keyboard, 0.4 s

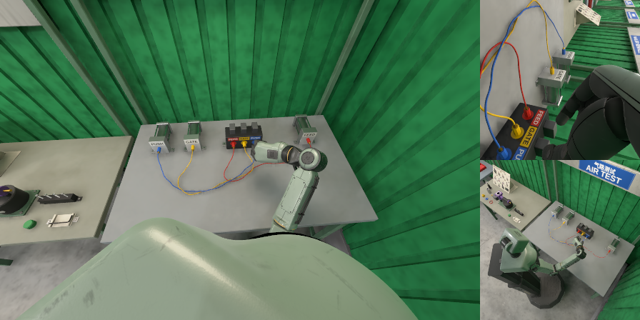R 96 603 494, -6 57 82, -100 0 -7, 18, tips 20 30 149, 20 83 150, 8 52 89, -14 48 79. Base. Head 43 54. Camera 790, 0 81 58, 100 0 0

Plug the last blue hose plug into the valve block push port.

esc
